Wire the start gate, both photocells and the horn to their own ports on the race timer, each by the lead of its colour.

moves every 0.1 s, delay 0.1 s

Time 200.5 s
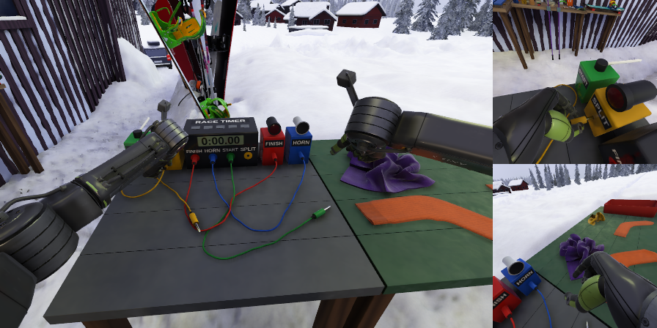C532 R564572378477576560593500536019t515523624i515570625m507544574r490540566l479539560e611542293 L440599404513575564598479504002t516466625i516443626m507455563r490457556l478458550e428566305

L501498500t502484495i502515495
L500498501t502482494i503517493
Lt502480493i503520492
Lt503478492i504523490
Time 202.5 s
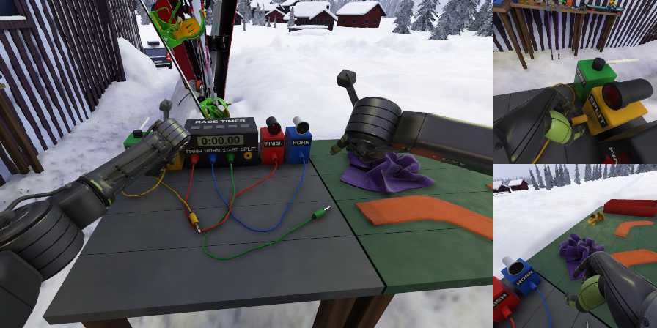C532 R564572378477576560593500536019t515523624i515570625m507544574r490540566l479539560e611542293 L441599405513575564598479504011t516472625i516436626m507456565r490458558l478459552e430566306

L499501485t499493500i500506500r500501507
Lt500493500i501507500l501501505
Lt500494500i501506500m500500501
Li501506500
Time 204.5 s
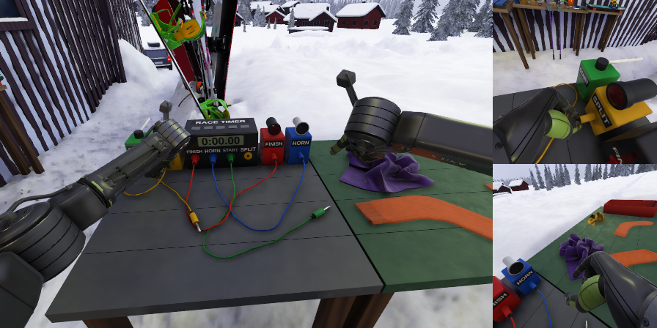C532 R564571379477576560593500536019t515523624i515570625m507544574r490540566l479539560e611542295 L441599405513576564598479505000t513461625i516445626m506455564r490458557l479459551e430567307

L500500498r500498499l500499500
hold
L500499499501500499500
hold
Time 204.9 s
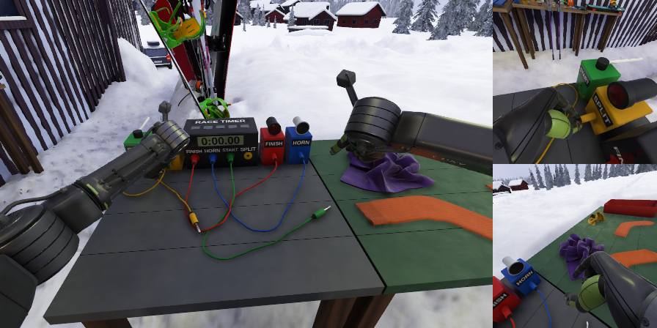C532 R564572379477576560593500536019t515523624i515570625m507544574r490540566l479539560e611542294 L441599403513575564598479505000t514461625i516446626m506455563r490457556l478458551e428567305

hold
L500499499
L500499498t504477490i505524489
Lt503485494i503515494m500500502r500501502l500501501
Lt501502498i500498498m500503504r500502506l501501503
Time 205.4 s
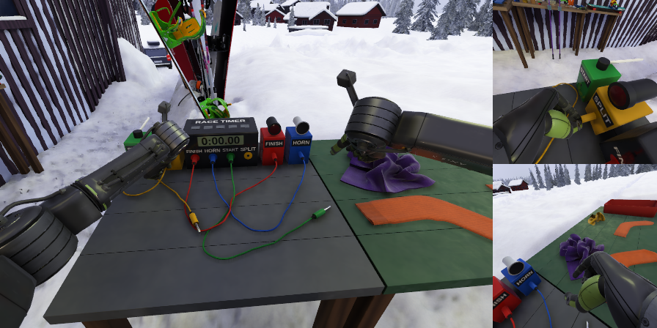C532 R564572378477576560593500536019t515523624i515570625m507544574r490540566l479539560e611542293 L441599403513575565598479505000t514461625i516446626m506455563r490457556l478458551e427568305

Lt500513499i499486499m500501509r500501506l501503506
Lt500515500i498484499m500500508r500502508l501502507
L499496497t500513501i499486500m500499506
L498493496500501500500t500505500i499494500
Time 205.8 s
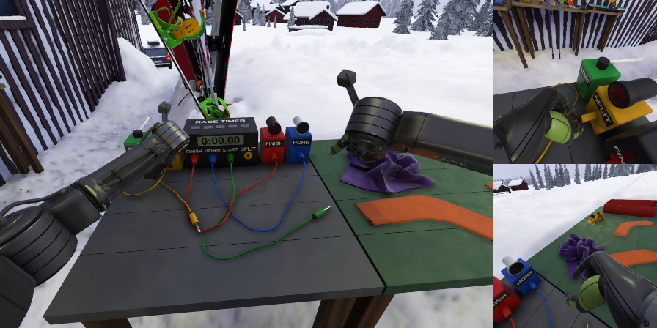C532 R564572378477576560593500536019t515523624i515570625m507544574r490540566l479539560e611542293 L441599403513575565598479505010t515472624i516435625m506457571r490459563l479461557e427568305

L498491495500504501500t500501500i500499500l500500501
L498490494500508501500m500500501
L499490493500513501500e477496492
L499491492500517501500e473497490
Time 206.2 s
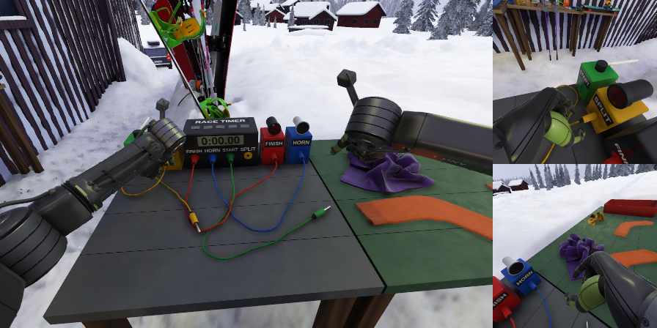C532 R564572378477576560593500536019t515523624i515570625m507544574r490540566l479539560e611542293 L441596401516575564598480499019t515477624i515429625m506457574r490460566l479461559e423567304

L500491491500519501500
L501492491500520501500
L502492490501520501500
L503493490501519501500
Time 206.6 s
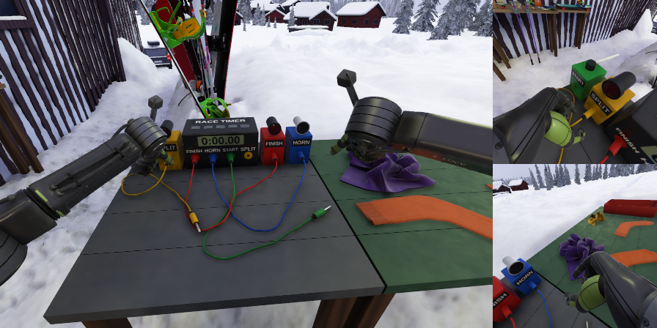C532 R564571378477576560593500536019t515523624i515570625m507544574r490540566l479539560e612542293 L442593398532576557594481472019t515477624i515429625m506457574r490460566l479461559e412567299

L504494490501519502500
L505495489501519502500
L505496488500519501500
L505496488500520501500
